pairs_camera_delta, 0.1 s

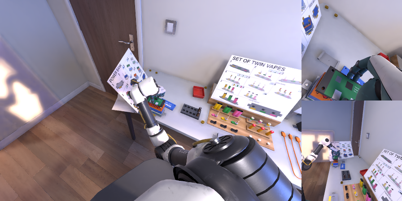R 28 -13 708, -1 64 77, 49 -67 57, 41, tips 14 19 124, 24 73 125, 6 76 125, -10 43 56, -22 42 51. Base. Head -32 47. Camera 646, 2 -66 -75

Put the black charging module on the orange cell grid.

position x=+0 y=+1 z=+2 grip=-15 thumb thumb_x=+3 thumb_y=+21 thumb_z=-5 index index_x=-1 index_y=-11 index_z=-2 middle middle_x=+0 middle_y=-10 middle_z=-3 ring ring_x=-1 ring_y=+0 ring_z=+1 little little_x=+1 little_y=-1 little_z=+1 | base forward=+0 left=+0 turn_left=+0.0 | head pan=+0.1 tilt=+0.0
